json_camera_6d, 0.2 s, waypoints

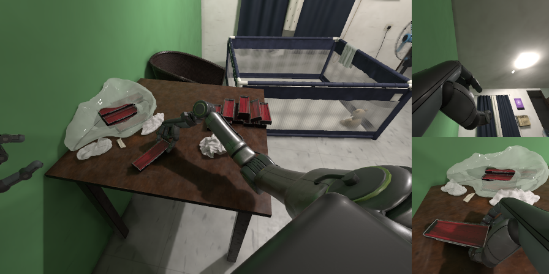R -187 39 853, -39 90 17, -77 -43 48, 31, tips 18 23 148, 18 90 149, 7 53 75, -12 51 66, -26 50 60. L -377 34 397, 76 -40 51, 14 87 47, 28, tips 18 -23 148, 18 -88 149, 7 -51 89, -11 -48 78, -25 -47 70. Camera 1382, 0 -74 -67
{"right": {"position": [-0.187, 0.039, 0.853], "rotation": [-0.505, -0.057, -0.861, -0.768, -0.426, 0.478], "gripper": 0.031, "thumb": [0.018, 0.023, 0.148], "index": [0.018, 0.090, 0.149], "middle": [0.007, 0.053, 0.075], "ring": [-0.012, 0.051, 0.066], "little": [-0.026, 0.050, 0.060]}, "left": {"position": [-0.377, 0.034, 0.397], "rotation": [0.631, 0.286, -0.721, 0.141, 0.872, 0.469], "gripper": 0.028, "thumb": [0.018, -0.023, 0.148], "index": [0.018, -0.088, 0.149], "middle": [0.007, -0.051, 0.089], "ring": [-0.011, -0.048, 0.078], "little": [-0.025, -0.047, 0.070]}}

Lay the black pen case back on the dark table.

{"right": {"position": [-0.187, 0.047, 0.863], "rotation": [-0.508, -0.054, -0.860, -0.766, -0.428, 0.480], "gripper": 0.016, "thumb": [0.021, 0.054, 0.140], "index": [0.022, 0.058, 0.141], "middle": [0.007, 0.053, 0.074], "ring": [-0.013, 0.052, 0.066], "little": [-0.026, 0.050, 0.060]}, "left": {"position": [-0.377, 0.034, 0.397], "rotation": [0.631, 0.286, -0.721, 0.141, 0.872, 0.469], "gripper": 0.028, "thumb": [0.018, -0.023, 0.148], "index": [0.018, -0.087, 0.149], "middle": [0.007, -0.052, 0.089], "ring": [-0.012, -0.048, 0.078], "little": [-0.026, -0.047, 0.070]}}
